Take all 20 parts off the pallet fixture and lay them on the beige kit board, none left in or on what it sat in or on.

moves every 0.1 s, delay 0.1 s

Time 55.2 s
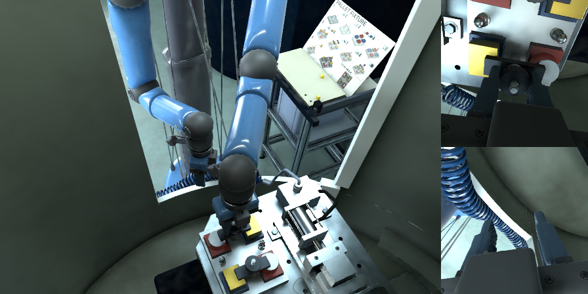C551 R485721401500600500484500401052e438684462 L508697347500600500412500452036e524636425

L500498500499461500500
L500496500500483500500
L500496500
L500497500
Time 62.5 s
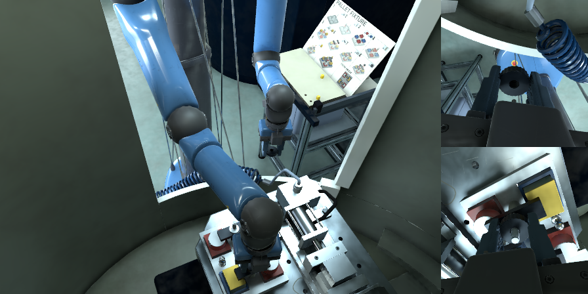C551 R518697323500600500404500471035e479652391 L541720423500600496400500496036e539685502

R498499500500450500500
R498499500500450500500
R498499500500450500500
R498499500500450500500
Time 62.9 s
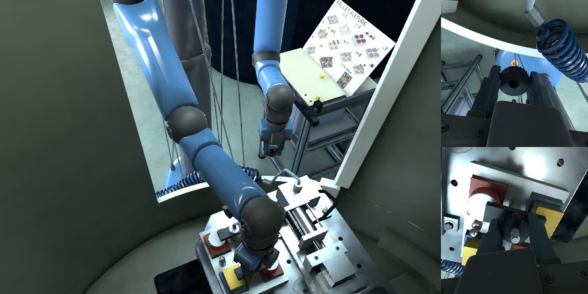C551 R518697323500600500443500418035e479652391 L541720423500600496400500496036e539685502

R498499500500450500500
R498499500500450500500
R498499500500450500500
R498499500500449500500
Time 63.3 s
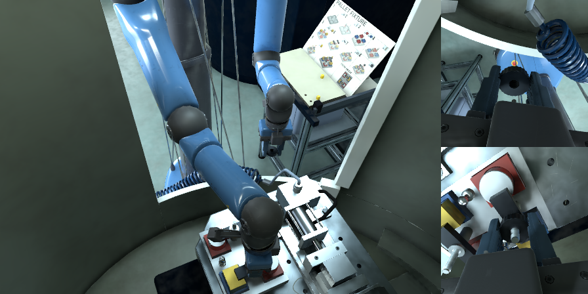C551 R518697323500600500515500401035e479652392 L541720423500600496400500496036e539685502

R498499500500450500500
R498499499500450500500
R498499499500450500500
R498499499500450500500
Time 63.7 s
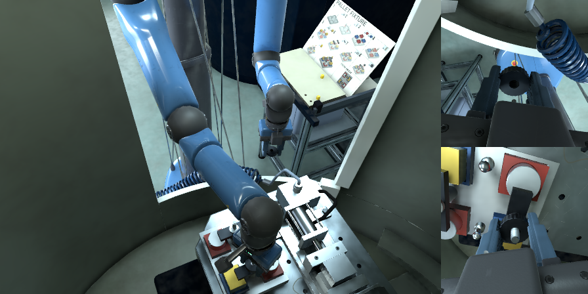C551 R518697323500600500580500440035e479652392 L541720423500600496400500496036e539685502

R498499499500450500500
R498499499500450500514
R498499499500463500512
R498499499500483500500
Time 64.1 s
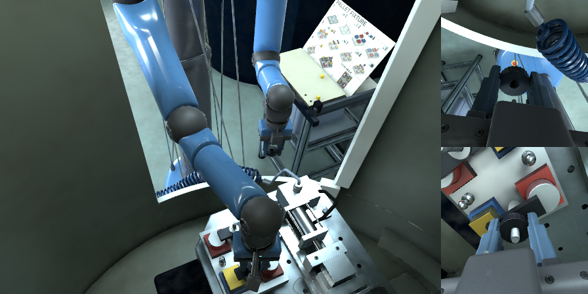C551 R518697323500600500598500518035e479652392 L541720423500600496400500496036e539685502

hold
hold
R500500501500514500500
R501500501500537500500
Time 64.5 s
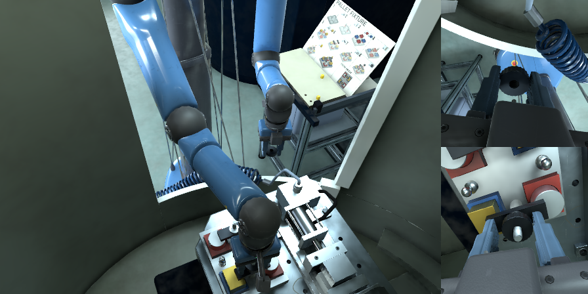C551 R517697322500600500597500526047e479652391 L540720423500600496400500496036e539685502

R501500501500550500500
R500499500500553500500
R500499500500554500500
R500500500500554500500
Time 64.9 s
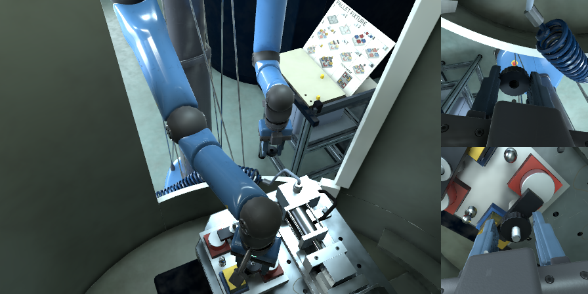C551 R518697323500600500592500460047e479652392 L541720423500600496400500496036e539685502

R500500500500554500500
R499500500500554500500
R500499501500554500500
R500499501500554500500
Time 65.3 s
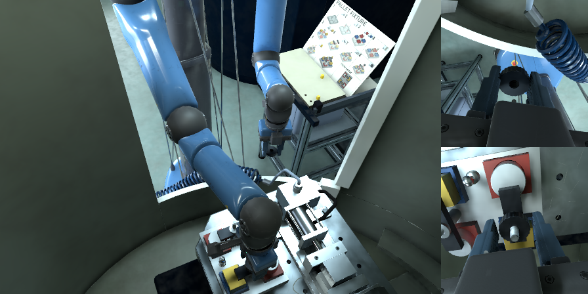C551 R518697323500600500532500405047e479652392 L541720423500600496400500496036e539685502

R500500500500554500500
R500500500500554500500
R500499500500554500500
R500499500500554500500
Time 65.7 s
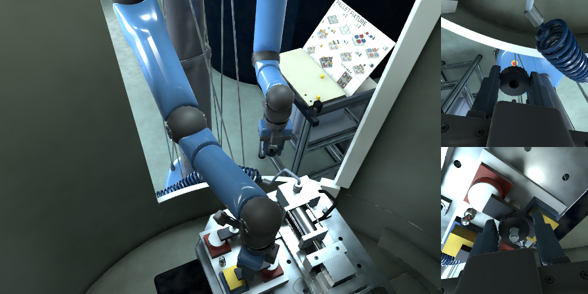C551 R518697323500600500451500413047e479652392 L541720423500600496400500496036e539685502

R500500500500554500500
R500500501500553500500
R499499501500553499500
R499499500500554499500
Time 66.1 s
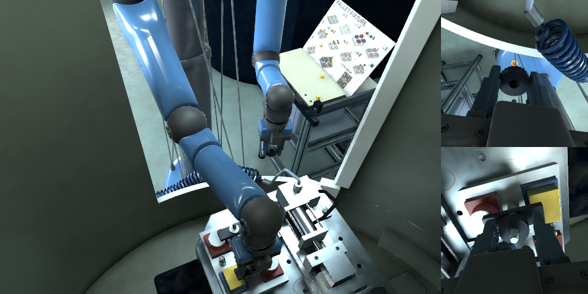C551 R518697323499600500403499478047e479652391 L541720423500600496400500496036e539685502

R500500500500554500500
R500500500500554500500
R500500500500554500500
R500500500500554500500
